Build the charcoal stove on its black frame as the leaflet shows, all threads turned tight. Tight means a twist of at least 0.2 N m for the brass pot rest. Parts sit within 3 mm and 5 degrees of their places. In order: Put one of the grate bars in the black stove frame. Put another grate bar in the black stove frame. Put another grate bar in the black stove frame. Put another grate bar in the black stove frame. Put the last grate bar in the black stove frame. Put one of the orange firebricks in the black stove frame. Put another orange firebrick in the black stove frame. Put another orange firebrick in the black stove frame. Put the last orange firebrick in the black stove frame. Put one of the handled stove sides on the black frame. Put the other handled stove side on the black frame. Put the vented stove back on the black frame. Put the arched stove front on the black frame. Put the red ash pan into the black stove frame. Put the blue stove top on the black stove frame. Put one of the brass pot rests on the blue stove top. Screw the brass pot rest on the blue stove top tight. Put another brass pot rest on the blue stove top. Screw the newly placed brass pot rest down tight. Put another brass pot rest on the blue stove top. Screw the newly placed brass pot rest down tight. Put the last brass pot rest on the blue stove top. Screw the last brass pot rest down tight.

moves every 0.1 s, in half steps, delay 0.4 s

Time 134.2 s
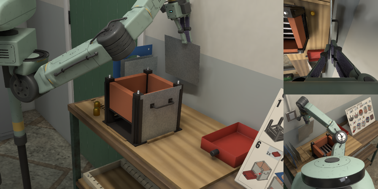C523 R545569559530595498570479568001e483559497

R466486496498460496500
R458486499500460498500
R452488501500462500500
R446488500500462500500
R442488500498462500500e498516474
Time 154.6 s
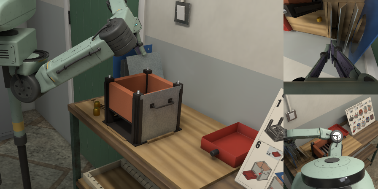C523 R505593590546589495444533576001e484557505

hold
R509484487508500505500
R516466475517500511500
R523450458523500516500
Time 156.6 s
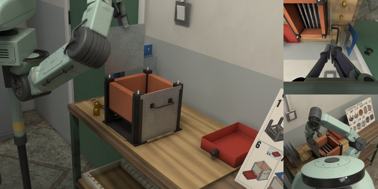C523 R486554547528594521440500580001e467557468

hold
hold
hold
R500496500
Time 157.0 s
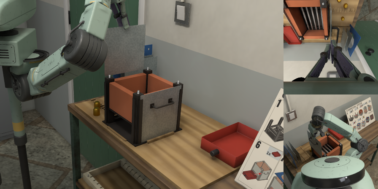C523 R487554543527594520441500581001e465558465

hold
hold
hold
R505500492
R513502483500498500500e493508486
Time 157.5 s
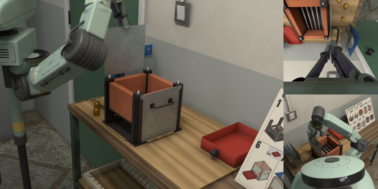C523 R487554543527594520441500581001e465558465

R515504481e487508481
R511506483e483504481
R505510490500500500500e483500483
R502512496e483498483
R500512500e489500489
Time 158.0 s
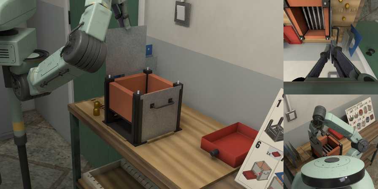C523 R489555541527594520440500580001e464559464

R498512502e496504494
R498508502e500504498
Re500502498
hold
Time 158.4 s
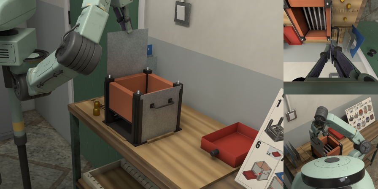C523 R490558540527594521440499580001e461559460

hold
R498524500
R498554502
R500582500
R500594500e498550466
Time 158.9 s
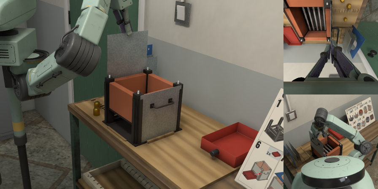C523 R490559540527594521440500580001e461560459

R498598500e473534458
R498598500e471530462
R498580498e486534473
R500562498e497532484
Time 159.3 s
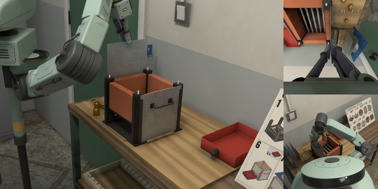C523 R490570540527594520440500580001e462566456

R500542500e499522490
R498528500e502516494
R498514500e500508496
Re498500498
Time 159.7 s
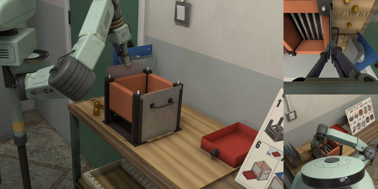C523 R490590540527594521440500580001e458574449

hold
hold
R500498500500500500510
R500496500500500500506
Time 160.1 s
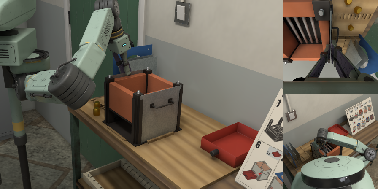C523 R490597540527594521440500580001e458578447

hold
hold
hold
hold
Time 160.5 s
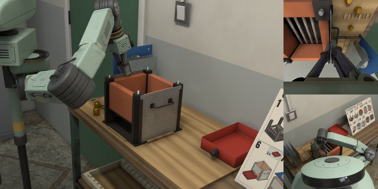C523 R490597540527594521440500580003e457578447

hold
R500476500
R500452500
R500450500
R500464500
R500480500
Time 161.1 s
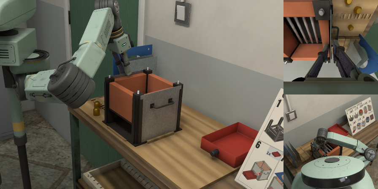C523 R490597540527594521440500580012e458577447

hold
hold
hold
B501499501
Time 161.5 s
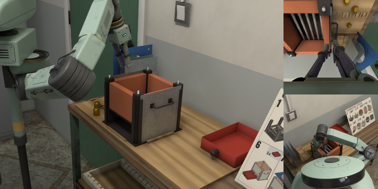C523 R490588540527594521440500580012e458573449

B502494503
B504488506
B506481509
B509476512
B511471514
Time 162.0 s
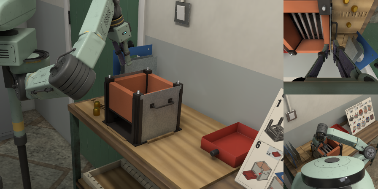C523 R490587540527594521440500580012e458572450

B512466516
B513462519
B514459520
B515459521
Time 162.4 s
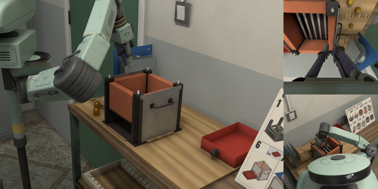C523 R492587536526594521438500578012e462572445

B516457521
B515458521
B515459520
B513463519
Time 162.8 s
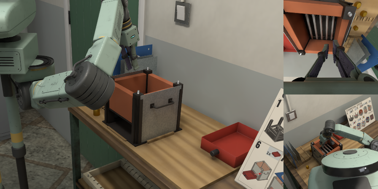C523 R497587528525594523434500575012e471572436

B513466517
B511470515
B509475512
B506480510
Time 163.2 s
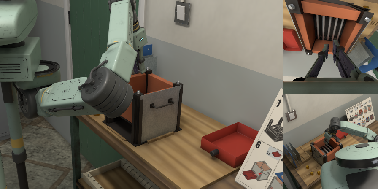C523 R503587519524594524429500571012e483572426

B504487507
B502493503
hold
hold
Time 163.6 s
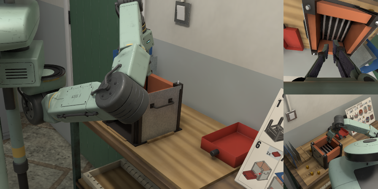C523 R507587513523594525426500568012e492572419

R500500502500502500504
R499500508502510502500
R497500516504518504500
R496500524506528506500
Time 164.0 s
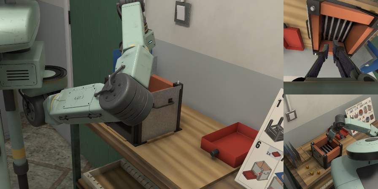C523 R508587512522594525426500567012e494572417

R496500530509534507500
R496498532511538509500
R496498530511538509500
R496498532511538509500e512486523
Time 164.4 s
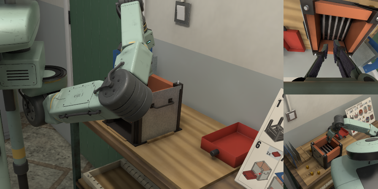C523 R508587514523594525432497574016e494570418

R494498532511536507500e518492527
R496498532511536507500e516492527
R496498530511538507500e520496531
R494498530511538509500e524500532
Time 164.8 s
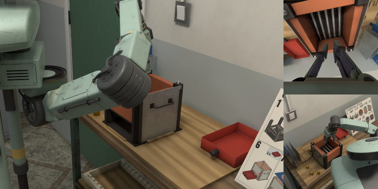C523 R507587521524594525456488589016e493564421

R496498530511536509500e526504536
R496498532511536507500e516494533
R494498532511538507500e516496533
R494498530511538507500e518498535
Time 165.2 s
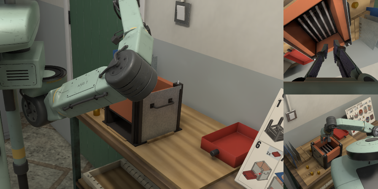C523 R506586528525593525482479596016e497562428

R496500532511538509500e514494533
R496500532513536509500e518502535
R496500532513536507500e516500535
R496500532513536507500e514500533
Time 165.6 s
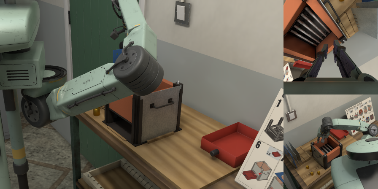C523 R505586534527593525510471595016e501561435

R496500530511538507500e517502537
R496500532511538507500e512498535
R496502532513538509500e515502537
R496502532513536509500e517508537
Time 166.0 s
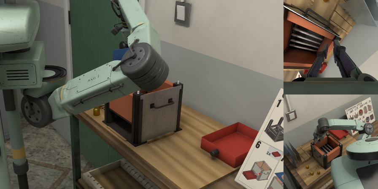C523 R504586541528593525537465586016e505561442

R498502532513536507500e508500534
R498502532513538507500e504494532
R496500530513536507500e513506537
R494502532513536509500e511504537
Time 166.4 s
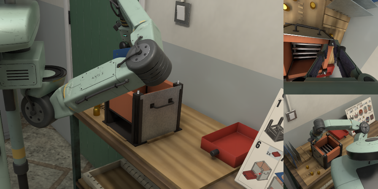C523 R503586548529592525561462570016e507561450

R496504530513534507500e502494528
R499500518508522503500
R498498506502508502500
R500500500
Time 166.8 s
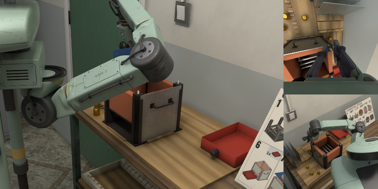C523 R502586554530592525579461548016e510561457

hold
hold
hold
R499500512506514504500e503502514
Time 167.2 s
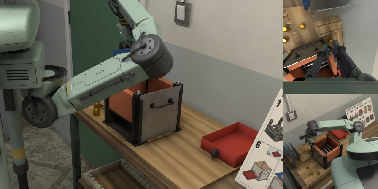C523 R502586558531592525586462535016e510560461

R498500526511530507500e510512533
R496500532513536507500e509506540
R496500530513538507500e500494532
R494498530513538507500
R494498530513536507500e500498532
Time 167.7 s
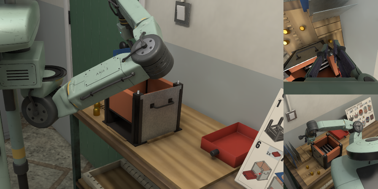C523 R502587559531592525588462528016e510560462

R496498530515536507500e507512540
R496498530515536509500e504508536
R494496530515536509500
R492496529513536507500
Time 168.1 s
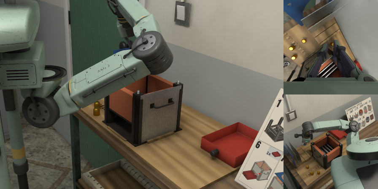C523 R501586566533591525594466499016e510560470

R494496528513536507500e494494528
R496496530515536507500e505514540
R496498530515536509500e505514538
R494500530515536509500e496500530
